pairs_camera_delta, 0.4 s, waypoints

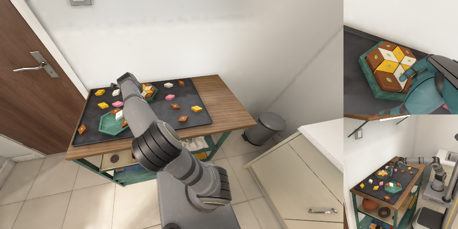R -197 -105 679, -24 55 80, 32 -73 60, 37, tips 13 5 105, 12 73 105, 6 37 62. Base. Camera 527, 0 -64 -77

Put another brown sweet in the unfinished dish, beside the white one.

position x=+145 y=-78 z=+65 rotation rx=-0.2 ry=+1.8 rz=+2.2 grip=-1 thumb thumb_x=+0 thumb_y=+0 thumb_z=+0 index index_x=+0 index_y=+0 index_z=+0 middle middle_x=+0 middle_y=-1 middle_z=+0 | base forward=+0 left=+0 turn_left=+0.0
